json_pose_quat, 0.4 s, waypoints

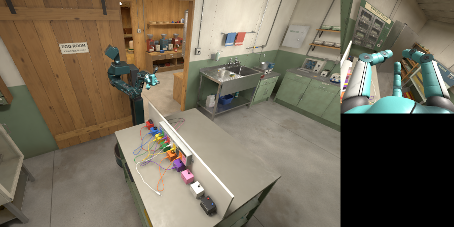R -41 707 1496, 37 93 10, 93 -37 4, 28, tips 0 -22 153, 19 11 153, -19 11 153. Base. Camera 347 1668 1943, -41 -72 -56, -88 48 3
{"arm": {"position": [-0.041, 0.707, 1.496], "rotation": [0.404, -0.546, -0.389, -0.622], "gripper": 0.028, "thumb": [0.000, -0.022, 0.153], "index": [0.019, 0.011, 0.153], "middle": [-0.019, 0.011, 0.153]}, "base": [0.000, 0.000, 0.000]}

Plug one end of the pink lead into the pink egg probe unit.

{"arm": {"position": [-0.041, 0.706, 1.496], "rotation": [0.406, -0.544, -0.391, -0.621], "middle": [-0.021, 0.012, 0.153]}, "base": [-0.128, -0.001, 0.011]}
